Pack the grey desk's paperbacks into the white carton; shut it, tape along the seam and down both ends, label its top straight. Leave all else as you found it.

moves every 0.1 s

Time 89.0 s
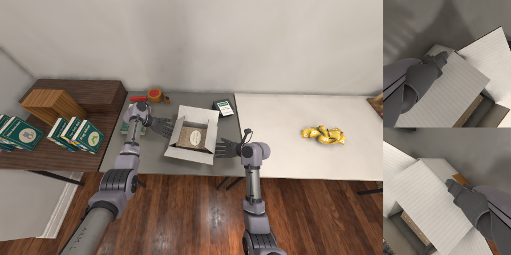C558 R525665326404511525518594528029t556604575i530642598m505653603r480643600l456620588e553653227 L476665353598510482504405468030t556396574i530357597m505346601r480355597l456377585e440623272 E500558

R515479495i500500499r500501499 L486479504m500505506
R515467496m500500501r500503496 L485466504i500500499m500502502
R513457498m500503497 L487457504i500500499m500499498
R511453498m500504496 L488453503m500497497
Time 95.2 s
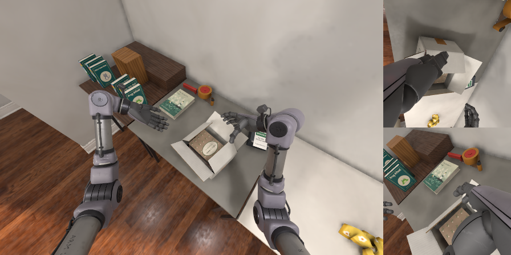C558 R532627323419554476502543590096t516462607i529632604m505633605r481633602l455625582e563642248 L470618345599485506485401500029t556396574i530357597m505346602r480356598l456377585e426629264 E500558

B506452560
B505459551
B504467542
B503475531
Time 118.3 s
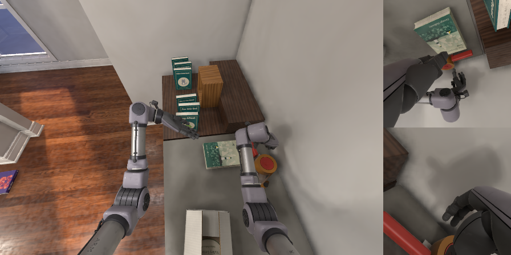C558 R594679330504600493596498526057t515510624i524583625m505583625r489540567l473537560e554644247 L501628344593473523466413536029t556396574i530357597m505346602r480356598l456377585e448635260 E500558

hold
hold
hold
hold
R500509499
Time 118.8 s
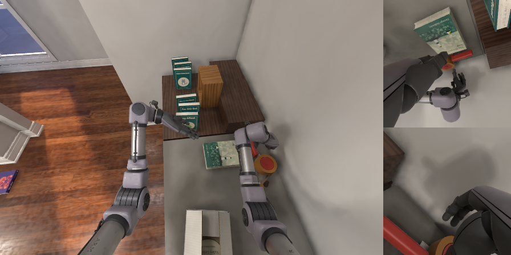C558 R594679330506600492597496526057t515510624i524583625m505583625r489540567l473537560e554644247 L501628344593473523466413536029t556396574i530357597m505346602r480356598l456377585e448635260 E500558

R500519499
R500528498
R500530499
R500529499
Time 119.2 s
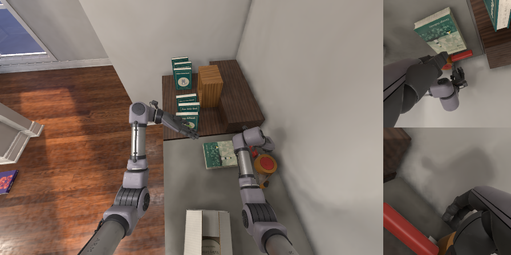C558 R594688329506600492597497526057t515510624i524583625m505583625r489540567l473537560e554644246 L501628344593473523466413536029t556396574i530357597m505346602r480356598l456377585e448635260 E500558

R500526500
R500523500
R500521500
R500519500
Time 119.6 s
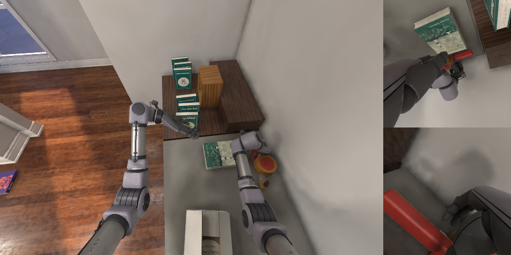C558 R594700329506600492597497526057t515510624i524583625m505583625r489540567l473537560e554644246 L501628344593473523466413536029t556396574i530357597m505346602r480356598l456377585e448635260 E500558

R500515500
R500508500
R500503500
hold
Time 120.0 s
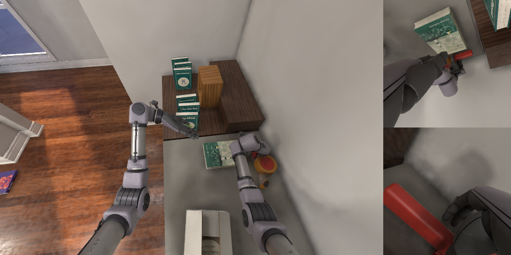C558 R594703329506600492597497526057t515510624i524583625m505583625r489540567l473537560e554644247 L501628344593473523466413536029t556396574i530357597m505346602r480356598l456377585e448635260 E500558

Rt500502500i500498500m500498500
Rt500506500i500495500m500495500
Rm500495500
Rt500505500i500495500m500495500
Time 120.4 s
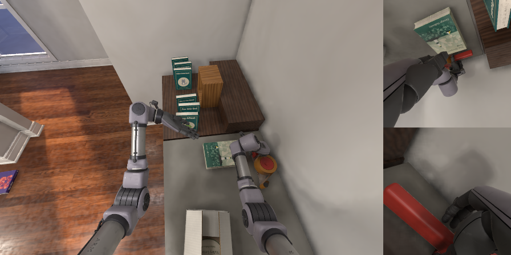C558 R594703329506600492597497526048t515515624i523578626m505578625r489540567l473537560e554644246 L501628344593473523466413536029t556396574i530357597m505346602r480356598l456377585e448635260 E500558

Rt500504500i500495500m500495500
Rt500504500i500495500m500495500
Ri499495500m500495500
Rt500504500i499495500m500495500
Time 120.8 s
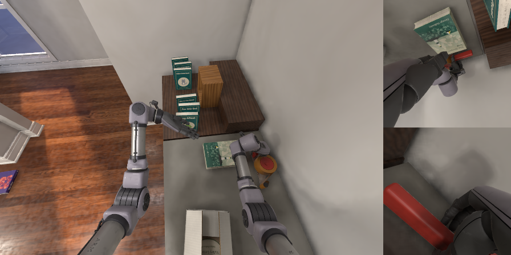C558 R594703329506600492597497526038t515520624i523572626m505572625r489540567l473537560e554644246 L501628344593473523466413536029t556396574i530357597m505346602r480356598l456377585e448635260 E500558

Rt500504500i499495500m500495500
Rt500504500i499494500m500495500
Rt500504500i499494500m500495500
Rt500504500i499494500m500495500
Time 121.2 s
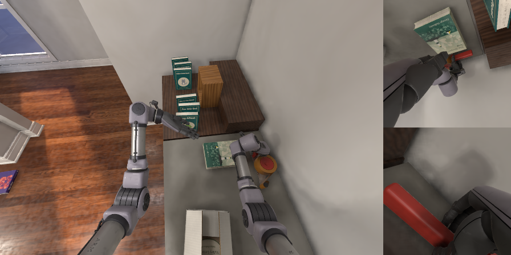C558 R594703329506600492597497526026t515524624i522565626m505566625r489540567l473537560e554644246 L501628344593473523466413536029t556396574i530357597m505346602r480356598l456377585e448635260 E500558

Rt500504500i499494500m500495500
Rt500501500i499494500m500495500
Rt500499500i499494500m500495500
Ri500499500m500495500
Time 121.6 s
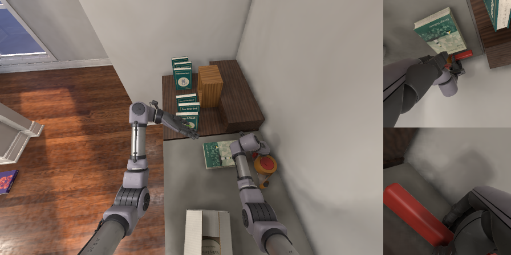C558 R594703329506600492597497526021t515525625i522560626m505560625r489540567l473537560e554644246 L501628344593473523466413536029t556396574i530357597m505346602r480356598l456377585e448635260 E500558

Ri500500499m500495500
Rm500495500
Rt500510498i499493498m500496498r500500499l500500499
Rt502526492i499486495m500490494r500500497l500500498
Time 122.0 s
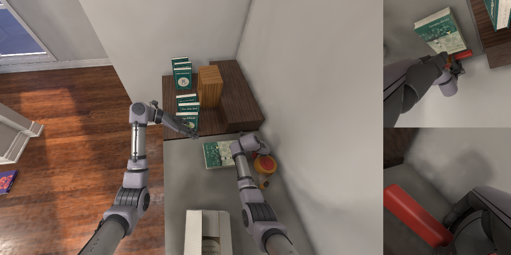C558 R594703329506600492597497526018t515524624i521558625m505557626r489540566l473537559e554644246 L501628344593473523466413536029t556396574i530357597m505346602r480356598l456377585e448635260 E500558

Rt504540484i498480492m500484490l500500497
Rt505542481i498479491m500482489r500500497
Rr500500497l500500497
Rt505541481i498478490m500481489r500500497
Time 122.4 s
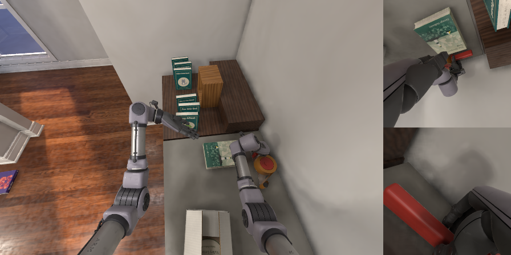C558 R594703329506600492597497525015t515527624i521558625m505556625r489540562l473537556e554644246 L501628344593473523466413536029t556396574i530357597m505346602r480356598l456377585e448635260 E500558

R501498500501500500500r500500497l500500498
R501491497505500501500r500500497l500500498
R502483495510500502500
R502475491514500503500r500501497l500501498
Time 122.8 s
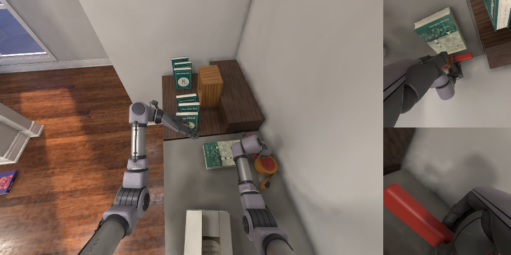C558 R595698328504600502597496525015t514527624i521558626m505557626r489540559l473537554e554647242 L501628344594473523466413536029t556396574i530357597m505346602r480356598l456377585e448635260 E500558

R503470488517500503500
R503470486517500503500
R503470484518500503500t506540482i498477489r500501499l500501499
R504472483518500503500
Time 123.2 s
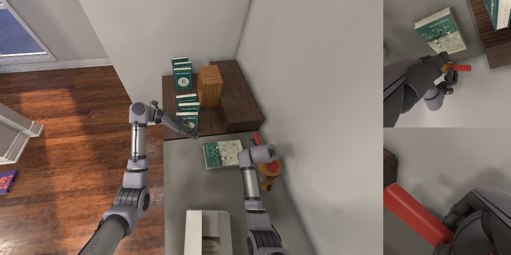C558 R595686323499596526597494524015t514527624i521558626m505557626r488541556l473539552e557653227 L501628343594473523466413536029t556396574i530357597m505346602r480356598l456377585e448635260 E500558

R504474481518500503500
R504475479518500503500r500501499l500501499
R505476477518501503500
R505479477517501503500
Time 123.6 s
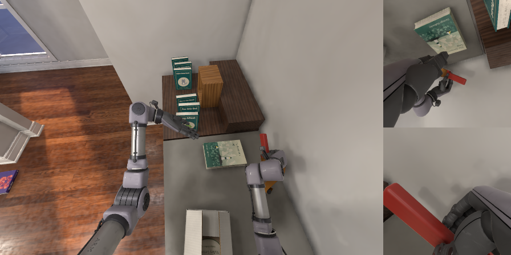C558 R597676315495587550597493522015t514527624i521558626m505557626r488543555l472540551e561656210 L501628344594473523466413536029t556396574i530357597m505346602r480356598l456377585e448635260 E500558

R505480475518500503500
R505482474518500503500
R506483472518500503500
R506485472517500503500
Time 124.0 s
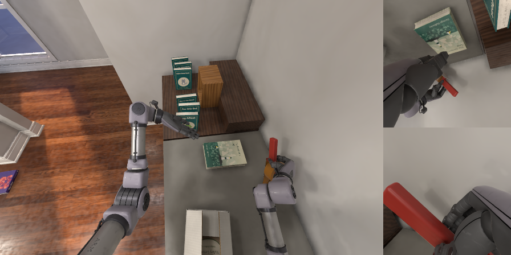C558 R599668305492571570598492520015t514527624i521558626m505557626r488543555l472540551e569655190 L501628344594473523466413536029t556396574i530357597m505346602r480356598l456377585e448635260 E500558

R506486472517500503500
R504482478514500502500
R503475485510500501500
R502469493
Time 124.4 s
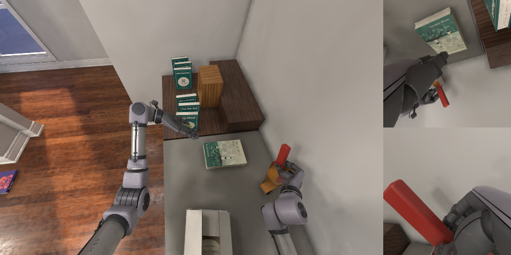C558 R600660297490557582598491518015t514527624i521558625m505557626r488543555l472540551e579648174 L501628343594473523466413537029t556396574i530357597m505346602r480356598l456377585e448635260 E500558

R501471498
R500480500500500500500
hold
hold
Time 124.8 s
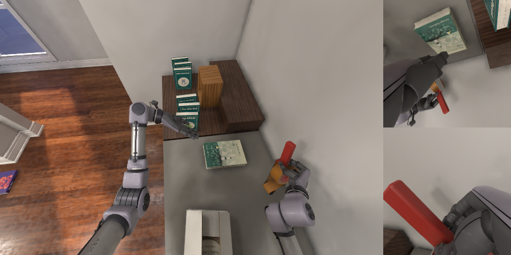C558 R600653297490557582598491518015t514527624i521558625m505557626r488543555l472540551e583647174 L501628343594473523466413536029t556396574i530357597m505346602r480356598l456377585e448635260 E500558

hold
Lt504502501m500500499l500499498
Rt507540482i498476489m500479487 Lt523521511i500503503m500502501
Lt527558529i499506504m500509503r500503502
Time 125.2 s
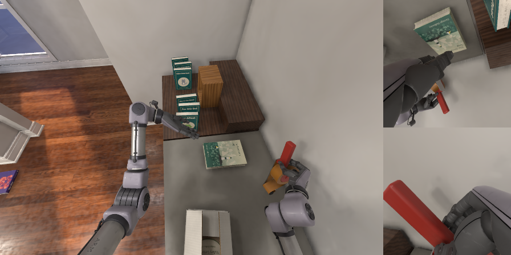C558 R600653297490557582598491518015t515527624i521558626m505557626r488543555l472540551e583647174 L501628343593473523466413536038t569406580i530359599m505348603r480356598l456378586e448635260 E500558

Lt502595540i499509505m500515503r501506503l499497497
Lt453612528i499507504m500515501r501510503
Lt437585509m500507498r501505501l499497496
Lt453551490i500502501m500505499r500502499
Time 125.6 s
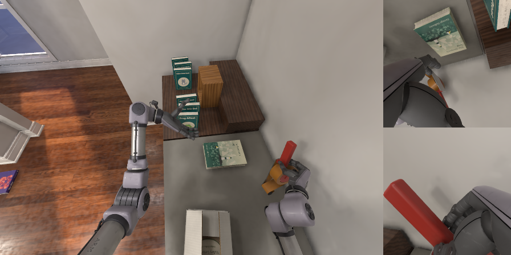C558 R600653297490557582598491518015t516527624i521558626m505557626r488543555l472540551e583647174 L501628343594473523466413536096t530519619i529367604m505364605r481365601l455375581e448635260 E500558

Lt477522488r500502500
Lt490513489m500502500
hold
hold
